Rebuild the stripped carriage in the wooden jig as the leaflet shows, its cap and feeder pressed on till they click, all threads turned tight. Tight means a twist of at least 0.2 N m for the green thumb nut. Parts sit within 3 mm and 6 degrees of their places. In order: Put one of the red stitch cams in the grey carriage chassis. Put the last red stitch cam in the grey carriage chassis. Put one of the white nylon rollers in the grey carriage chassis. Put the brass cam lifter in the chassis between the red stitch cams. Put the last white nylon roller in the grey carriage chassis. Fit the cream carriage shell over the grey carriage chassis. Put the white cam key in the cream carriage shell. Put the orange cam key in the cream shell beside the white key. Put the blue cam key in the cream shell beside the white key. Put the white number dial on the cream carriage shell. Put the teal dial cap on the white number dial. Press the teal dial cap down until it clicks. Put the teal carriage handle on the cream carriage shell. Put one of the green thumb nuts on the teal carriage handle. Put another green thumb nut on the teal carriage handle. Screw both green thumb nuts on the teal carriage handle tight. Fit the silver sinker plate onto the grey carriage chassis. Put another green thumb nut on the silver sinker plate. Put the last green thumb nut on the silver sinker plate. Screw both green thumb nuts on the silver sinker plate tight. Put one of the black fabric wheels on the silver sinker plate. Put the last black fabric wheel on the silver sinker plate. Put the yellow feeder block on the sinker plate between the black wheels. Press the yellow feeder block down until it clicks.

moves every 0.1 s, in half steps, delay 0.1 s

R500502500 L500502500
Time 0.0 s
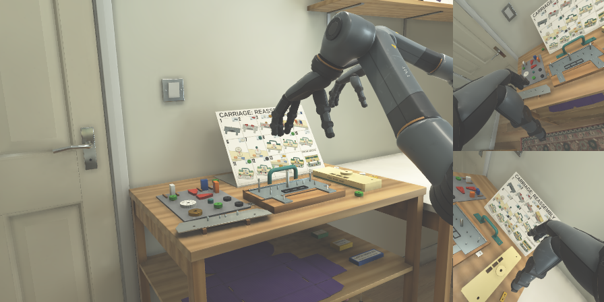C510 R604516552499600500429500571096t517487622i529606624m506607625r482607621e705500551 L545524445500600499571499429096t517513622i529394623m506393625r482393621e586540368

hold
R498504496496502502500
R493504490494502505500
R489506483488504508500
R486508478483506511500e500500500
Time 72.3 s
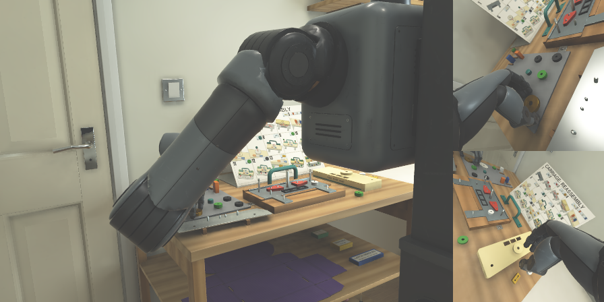C510 R620548546500600500413500550027t517525624i525568625m506569625r487540567e675458467 L474581484499600499490499401045t517485624i526423625m506424624r487459567e470544373

Li500505500m500505500
Lt500495500i500505500m500505500
Lt500494500i500505500m500505500
Li500505500m500505500
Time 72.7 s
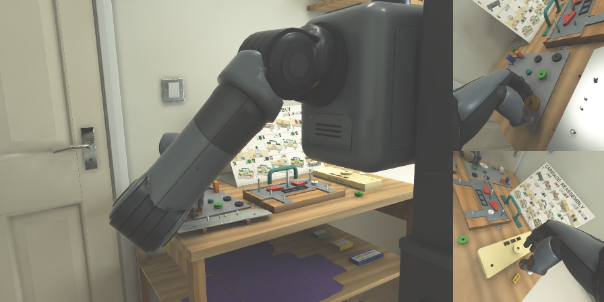C510 R620548546500600500413500550027t517525624i525568625m506569625r487540567e675458467 L474581484499600499490499401038t517484624i526428625m506429625r487459567e470544373

Lt500493499i500505500m500499500
Lt500495499i500501499m500501499
Lt501491498i500502499m500503498r500500498
Lt501489498i500504499m500506498r500500497
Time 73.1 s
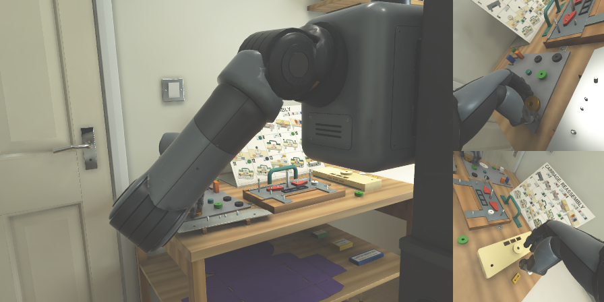C510 R620548546500600500413500550027t517525624i525568625m506569625r487540567e675458467 L475581484499600499490499401034t516482624i526430625m506431625r487459567e470544373

Lm500505499r500500497
Li500505499r500500497
Lr500500497
Lr500500497
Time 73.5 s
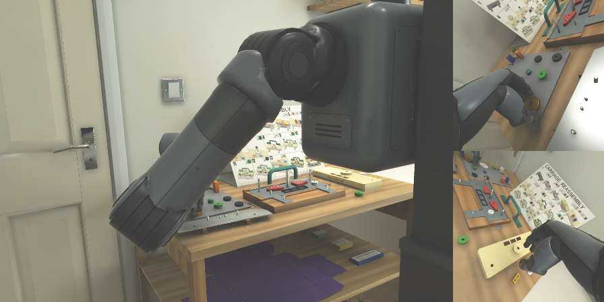C510 R620548546500600500413500550027t517525624i525568625m506569625r487540567e675458467 L474581484499600499490499401033t517481623i526430624m506432624r487459563e470544373

hold
L501498502r500500497
L501484502
L513474507
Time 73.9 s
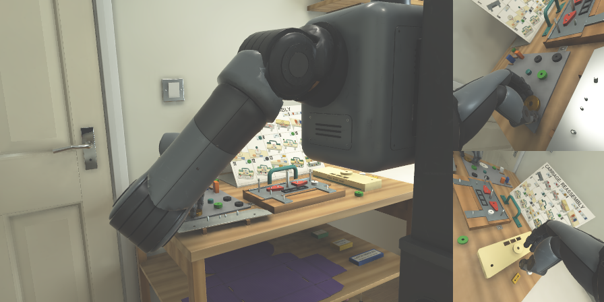C510 R620548546500600500413500550027t517525624i525568625m506569625r487540567e675458467 L475581484499600499490499401033t517481623i526430624m506432624r487459560e470544373

L531474518500498500500r500499498
L553478529500496500500
L572474540500496500500
L584470547500494500500r500499499
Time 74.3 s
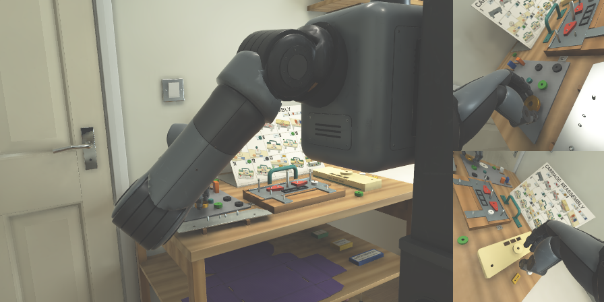C510 R619548546500600500413500550027t517525624i525568625m506569625r487540567e675458467 L481576488499600499491499400033t517481623i526430624m506432624r487458557e470545377

L591468550500494500500
L592468550502494499500
L592468550502494499500
L592468550500494500500
